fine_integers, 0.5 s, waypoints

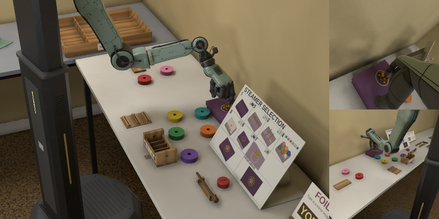R 552 -361 79, 0 -2 -100, 15 -99 2, 45, tips 19 12 147, 19 100 148, 8 53 89, -13 48 80. Base. Camera -875 -1869 1390, 49 67 -55, 80 -59 0
55198,-36111,7859,31165,2366,7,4541,1914,1160,14703,1929,9956,14810,825,5266,8903,-1347,4845,7970,0,0,0

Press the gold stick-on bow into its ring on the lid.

55038,-35992,6259,31333,2392,-131,4626,1937,1239,14618,1922,10154,14802,826,5268,8914,-1348,4844,7957,47,1,2
